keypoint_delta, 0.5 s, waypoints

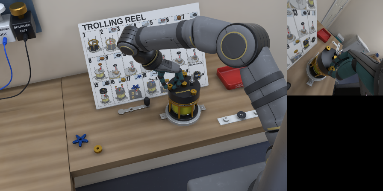R 42 694 739, 0 100 0, 100 0 8, 11, tips 12 27 104, 20 51 105, 6 51 105. Base. Camera 1658, -4 70 71, 100 6 0

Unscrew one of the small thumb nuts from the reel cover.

R500499501524500484478500515t502514496i499493498m499496498 B500500500
